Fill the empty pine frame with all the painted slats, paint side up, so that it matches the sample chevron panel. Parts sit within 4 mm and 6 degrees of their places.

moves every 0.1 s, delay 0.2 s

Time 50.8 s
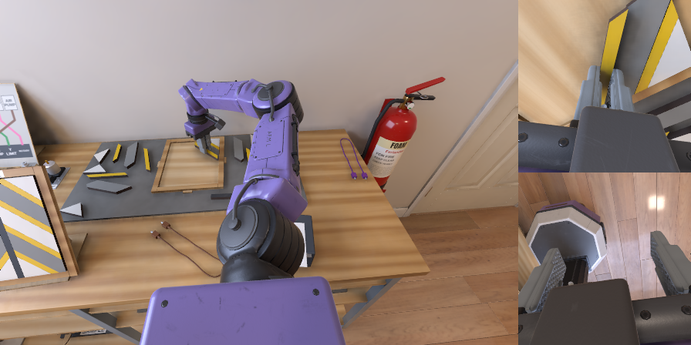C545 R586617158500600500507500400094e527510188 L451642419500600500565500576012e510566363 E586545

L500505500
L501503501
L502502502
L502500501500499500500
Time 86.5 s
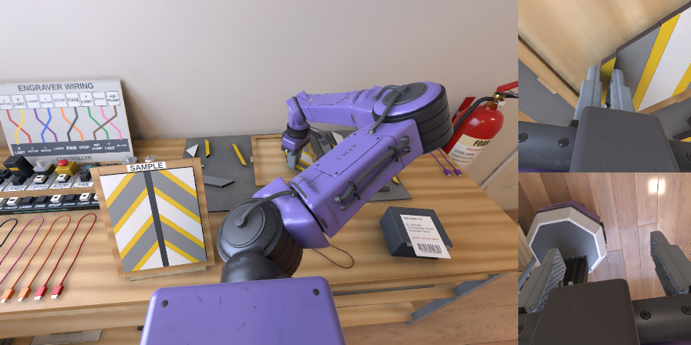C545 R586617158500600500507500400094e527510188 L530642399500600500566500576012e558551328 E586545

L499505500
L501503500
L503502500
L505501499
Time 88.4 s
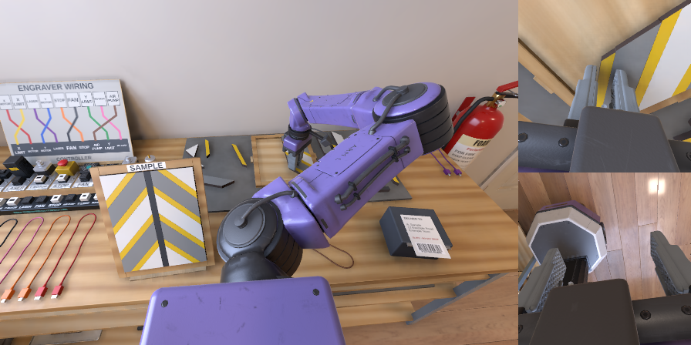C545 R586617158500600500507500400094e527510188 L530641399500600500566500575019e558551328 E586545

L438496516500516500539e476502533
L429495519500519500500e470503537
L426494520500520500500e465504539
L425494520500520500500e461506538
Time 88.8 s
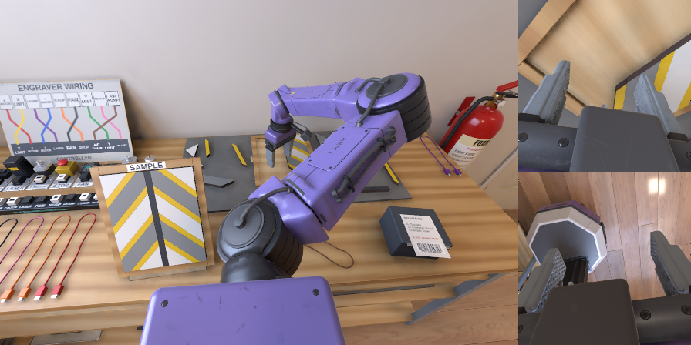C545 R586617158500600500507500400094e527510188 L514638403500600500576500565072e553550334 E586545

L425495519500519500500e458509537
L425497519500519501500e455512535
L425498519501519501500e452514532
L425500520501520501500e448518530
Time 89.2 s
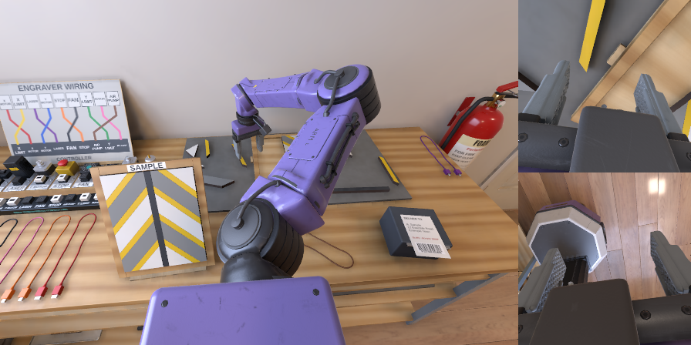C545 R586617158500600500507500400094e527510188 L488636410501600499590499545072e540552348 E586545

L425502520501520500500e443521527
L425504520501520500500e438527525
L427506519501518500500
L431507518501517501500
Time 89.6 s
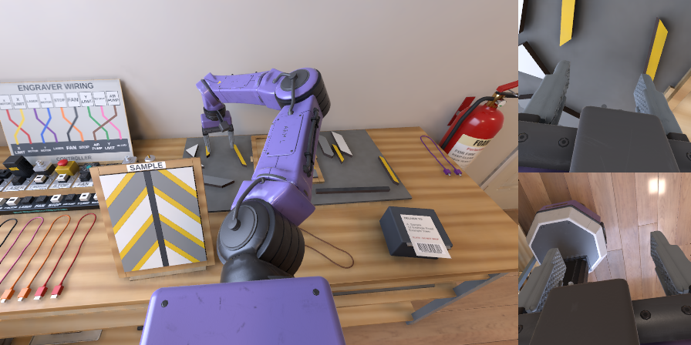C545 R586617158500600500507500400094e527510188 L462636417501600499598500522072e521558359 E586545

L443507515501515501500
L459506511501511501500
L476504508501507500500
hold
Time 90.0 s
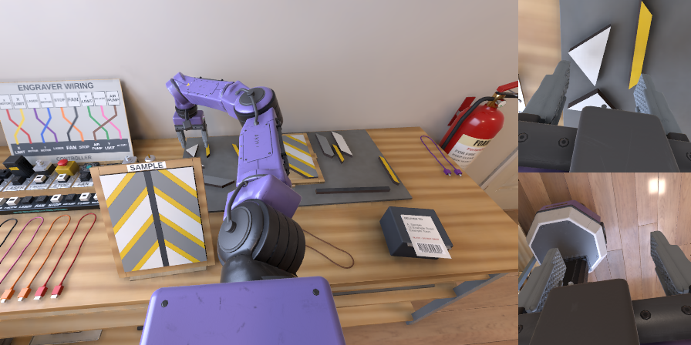C545 R586617158500600500507500400094e527510188 L439639423500600499600500502072e500570365 E586545

hold
L500499501
hold
hold
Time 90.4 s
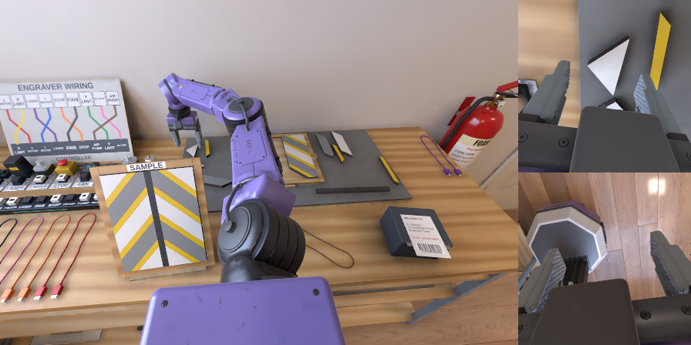C545 R586617158500600500507500400094e527510188 L435639425500600499600500497072e493575365 E586545

L500505500500500500480
L500511500
L500515500
L500514500
L499511500
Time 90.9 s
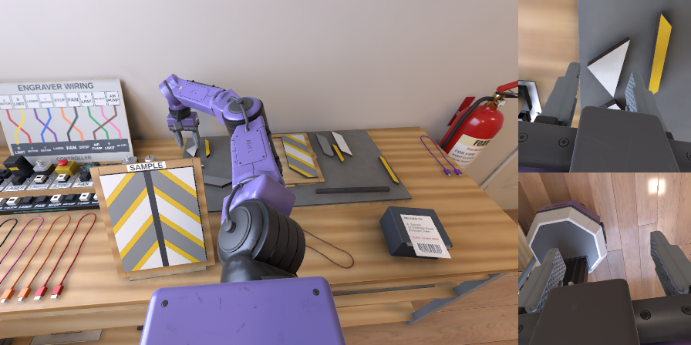C545 R586617158500600500507500400094e527510188 L435641425500600499600500497052e493575365 E586545

L499508500
L500505500
hold
hold
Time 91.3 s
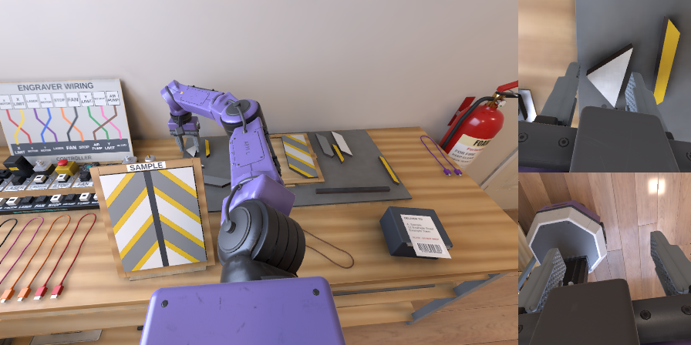C545 R586617158500600500507500400094e527510188 L435645425500600499600500497052e492577365 E586545

hold
L500500500500499500485
hold
hold
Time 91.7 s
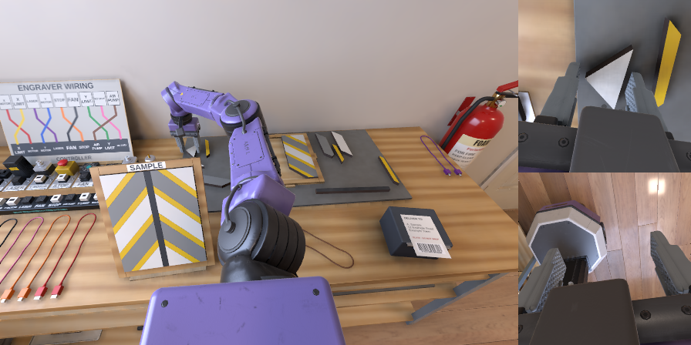C545 R586617158500600500507500400094e527510188 L435646425500600499600500497052e492577365 E586545

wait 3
L500496499
L500492499
L500487500
L501483499
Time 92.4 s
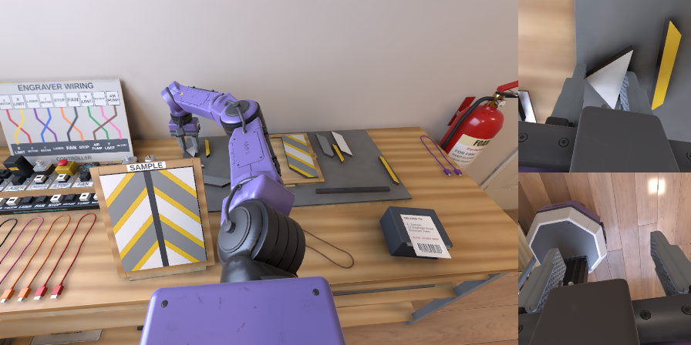C545 R586617158500600500507500400094e527510188 L435645425500600499600500498039e492577365 E586545

L507482497500498500500
L517483494500495500500
L536488488501490500500
L554493481500486500500
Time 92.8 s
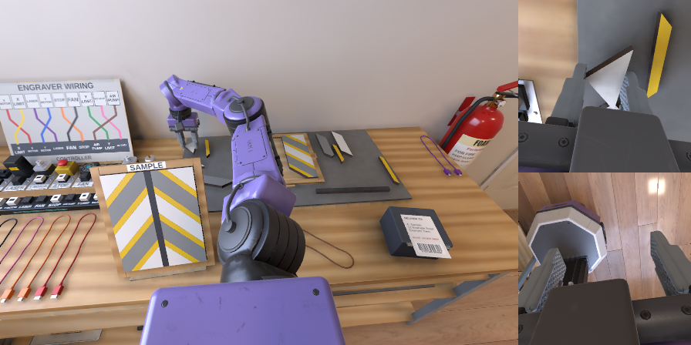C545 R586617158500600500507500400094e527510188 L436640424500600500600500499039e494575365 E586545

L568495475499483500500
L574494473499482500500
L575493472499481500500e565470474
L575494472499480500500e562475469
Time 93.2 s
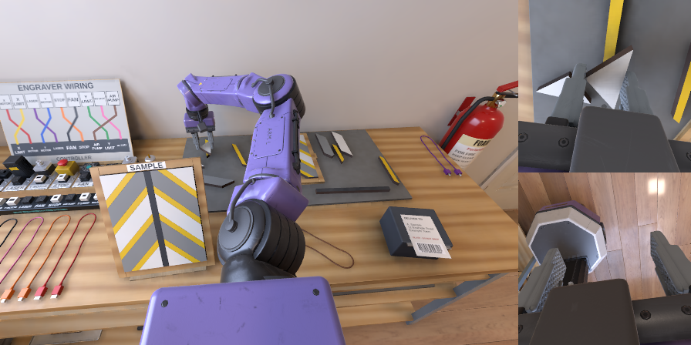C545 R586617158500600500507500400094e527510188 L454637418500600501599500516039e510562363 E586545

L575496472498480500500e558481466
L576498473499480499500e553483462
L575499473499480499500e549486459
L575501473499480499500e545489457
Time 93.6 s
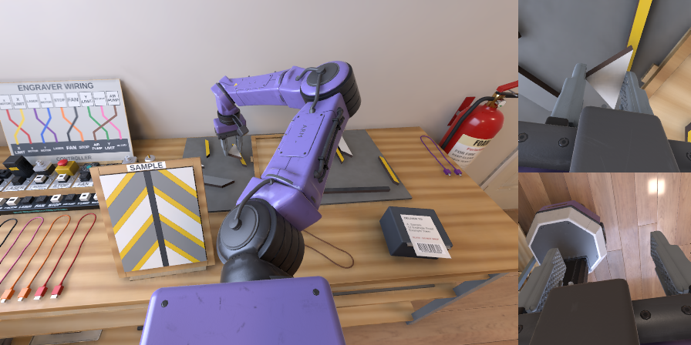C545 R586617158500600500507500400094e527510188 L480635408500600501592500539039e533553352 E586545

L575502473499480500500e541491455
L574505473499480500500e536493454
L571506474499481499500e530495456
L564507476499483499500e524497461
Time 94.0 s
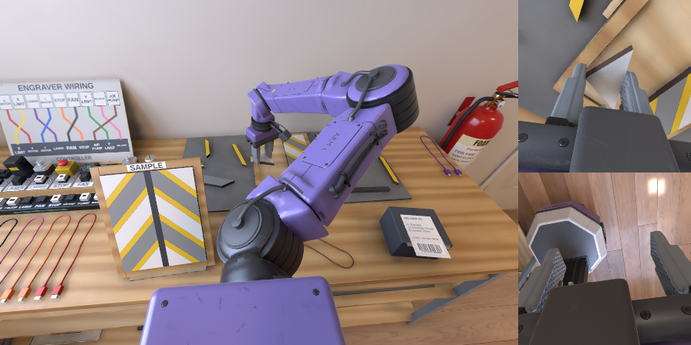C545 R586617158500600500507500400094e527510188 L506636399500600500580500560039e549549338 E586545

L549506482500487499500e517499470
L533505488500491500500
L518503494
hold
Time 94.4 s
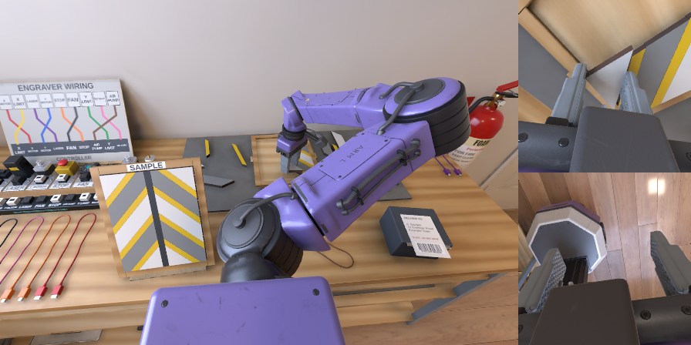C545 R586617158500600500507500400094e527510188 L527638391500600500567500574039e559547323 E586545

hold
hold
L500504501500499499500
L500508501
L500510501
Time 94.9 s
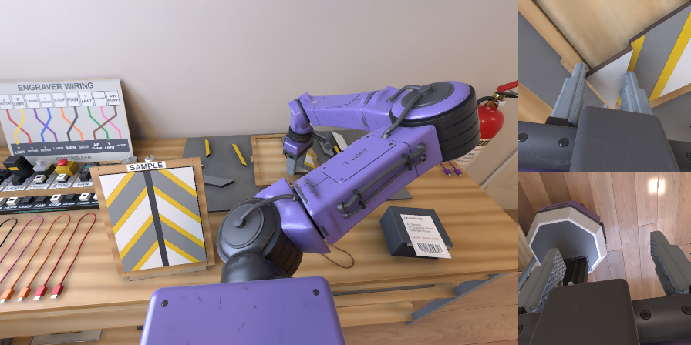C545 R586617158500600500507500400094e527510188 L530638390500600500565500576039e560547320 E586545

L500509501
L500507500
L500506500
L500505500
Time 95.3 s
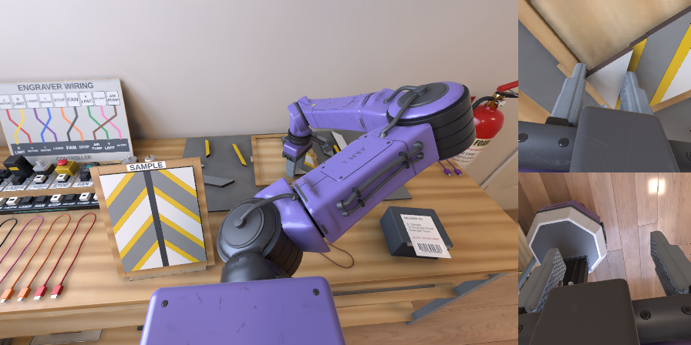C545 R586617158500600500507500400094e527510188 L530641391501600500565500576039e560548322 E586545

L500505500
L502504499
L504502498
L504501498
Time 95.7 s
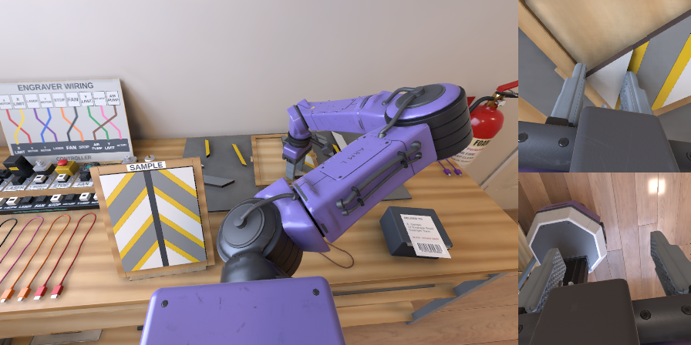C545 R586617158500600500507500400094e527510188 L530643391501600500565500576039e560549323 E586545

hold
hold
hold
L500500500500500500507
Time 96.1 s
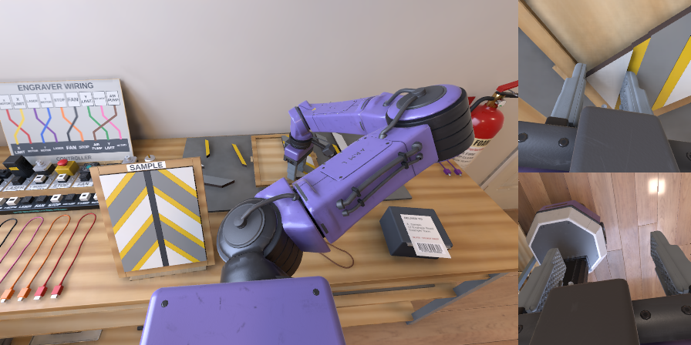C545 R586617158500600500507500400094e527510188 L531644390501600500565500576039e560549322 E586545

hold
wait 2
L500497500
L500493500
L503488499500498500500e502497493
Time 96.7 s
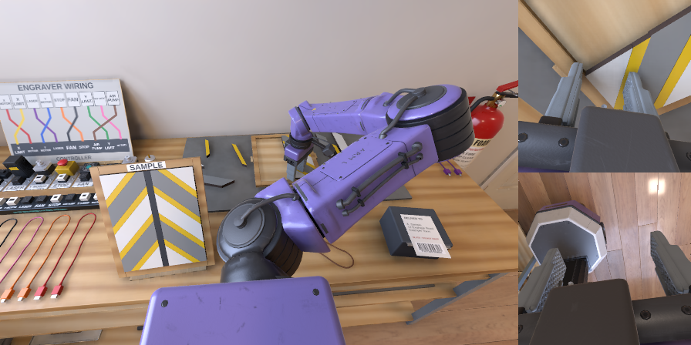C545 R586617158500600500507500400094e527510188 L531644390501600500565500576046e560549322 E586545

L508484497500495500500
L520483493500490500500
L534484488500483500500
L547485484500477500500e509494468
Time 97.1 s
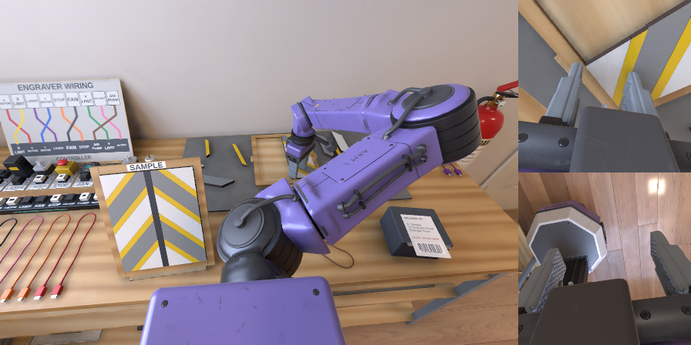C545 R586617158500600500507500400094e527510188 L533640390501600500562499578046e561548320 E586545

L555485482500474500500e510497465
L559486480500473500500e508498467
L560490479499472500500e507500469
L558495480500473500500
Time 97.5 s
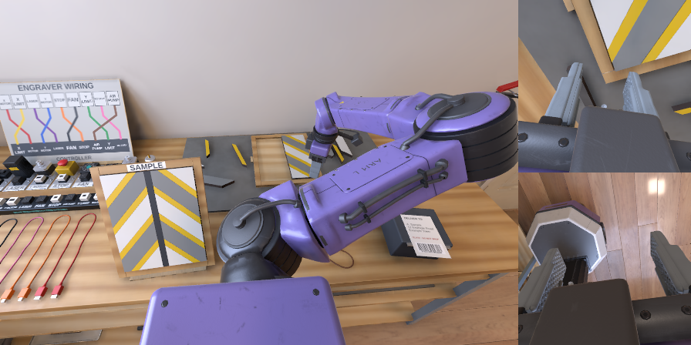C545 R586617158500600500507500400094e527510188 L549634384500600501539499592046e563546310 E586545

L555500481500474500500
L547503485500479500500
L534504489500484499500
L520504493499490499500e503505495
